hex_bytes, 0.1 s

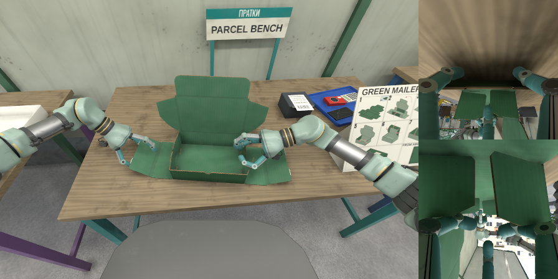R 94 495 387, -90 43 -1, -20 -43 -88, 37, tips 0 -28 132, 15 17 129, -25 14 133. L -247 553 427, 58 82 -4, -35 29 89, 89, tips 0 53 146, 45 -26 146, -45 -26 147. Base. Head 0 48. Camera 589, 0 75 67, 100 0 0

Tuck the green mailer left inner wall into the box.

800800800800800800B488008008008008008008008008007827B77DA8008008005EF800800800800800800800800800800800800800800
